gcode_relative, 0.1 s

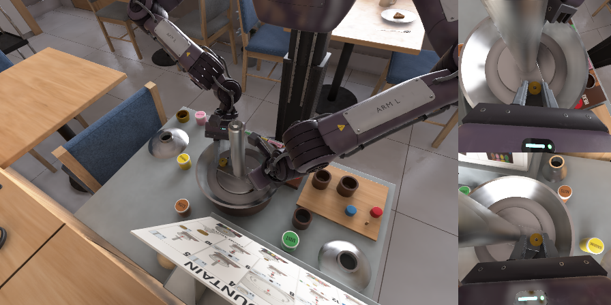R 467 -46 872, 48 15 -86, 30 -95 0, 33. L 470 68 871, -20 -46 -86, -92 38 0, 28. Base. Camera 802 230 1455, -49 -37 -79, -52 85 -8

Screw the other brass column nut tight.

T1 G91 G1 X0.2 Y0.2 Z0.1 A0.0 B0.0 C9.3 S40.2
T2 G91 G1 X-0.1 Y-0.9 Z0.0 A0.0 B-0.2 C9.1 S39.0
